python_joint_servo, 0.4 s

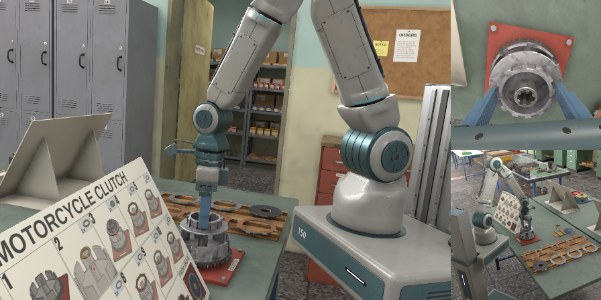R joints -1 23 -27 135 23 26 -28, 383 -139 114, 1 -1 -100, -30 -95 0, 79. Torso joints 597. Base. Camera 604 668 415, -30 -94 -17, -95 29 8
arm.servo_j([-0.010, 0.398, -0.467, 2.352, 0.405, 0.453, -0.487])
arm.gripper.move(0.079)
torso.move(0.597)
base.move(0.000, 0.000, 0.000)

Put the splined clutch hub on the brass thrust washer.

arm.servo_j([0.016, 0.424, -0.438, 2.355, 0.433, 0.424, -0.511])
arm.gripper.move(0.069)
